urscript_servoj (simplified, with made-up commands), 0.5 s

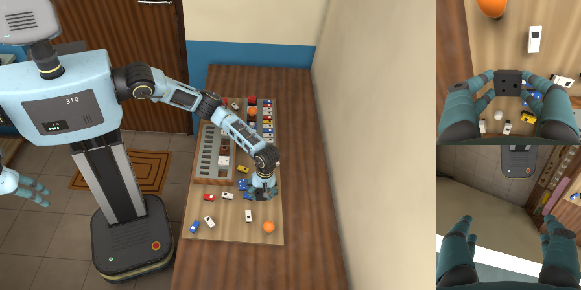R joints 126 44 -101 115 -60 93 159, 380 -130 427, 0 0 -100, 0 100 0, 112, tips 19 -66 131, 19 66 131, -19 66 131, -19 -66 131. L joints -10 52 19 79 -128 87 -129, 350 584 83, 2 1 -100, -33 -94 -1, 39, tips 18 27 130, 19 -29 131, -19 -29 131, -19 27 130. Torso joints 806. Base. Camera 926 226 1132, -62 20 -76, 30 95 0
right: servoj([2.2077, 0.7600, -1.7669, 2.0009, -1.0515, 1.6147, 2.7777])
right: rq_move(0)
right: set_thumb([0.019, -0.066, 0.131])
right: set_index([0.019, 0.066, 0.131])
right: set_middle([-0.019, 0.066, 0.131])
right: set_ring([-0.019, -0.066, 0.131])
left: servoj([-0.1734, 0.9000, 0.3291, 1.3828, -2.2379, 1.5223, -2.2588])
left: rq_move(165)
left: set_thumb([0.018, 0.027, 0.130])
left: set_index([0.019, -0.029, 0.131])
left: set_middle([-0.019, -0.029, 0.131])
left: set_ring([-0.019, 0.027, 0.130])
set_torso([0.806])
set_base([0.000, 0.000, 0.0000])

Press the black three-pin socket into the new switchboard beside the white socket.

right: servoj([2.2080, 0.7604, -1.7670, 2.0023, -1.0525, 1.6138, 2.7785])
left: servoj([-0.4151, 0.6504, 0.6264, 1.7899, -2.4238, 1.7180, -1.0257])
left: rq_move(200)
left: set_thumb([0.018, 0.006, 0.123])
left: set_index([0.019, 0.005, 0.117])
left: set_middle([-0.019, 0.006, 0.116])
left: set_ring([-0.019, -0.005, 0.117])
